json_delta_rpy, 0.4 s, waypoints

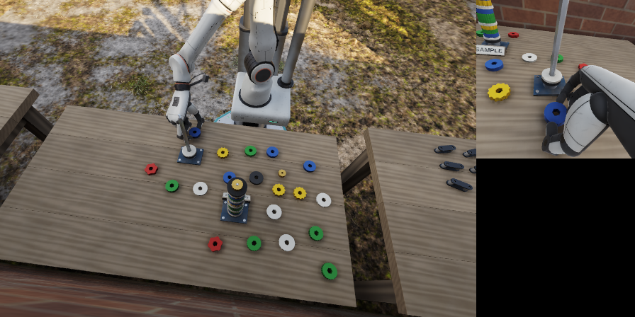R 351 -249 22, 17 38 -91, 92 -40 0, 26, tips 23 33 157, 23 100 159, 9 61 92, -14 58 82, -30 59 74. Base. Camera 922 -24 853, -49 -2 -87, -11 99 4

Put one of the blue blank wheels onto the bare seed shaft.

{"arm": {"position": {"x": 13.5, "y": -7.5, "z": 88.2}, "rotation": {"roll": 0.0, "pitch": 0.0, "yaw": 0.1}, "grip": 0.09, "thumb": {"thumb_x": 0.7, "thumb_y": 7.6, "thumb_z": -2.1}, "index": {"index_x": 0.9, "index_y": -7.2, "index_z": -2.3}, "middle": {"middle_x": 0.0, "middle_y": 2.7, "middle_z": -3.5}, "ring": {"ring_x": -0.4, "ring_y": 2.3, "ring_z": -3.5}, "little": {"little_x": 0.1, "little_y": 0.6, "little_z": -1.7}}, "base": {"forward": -0.1, "left": -0.2, "turn_left": 0.0}}
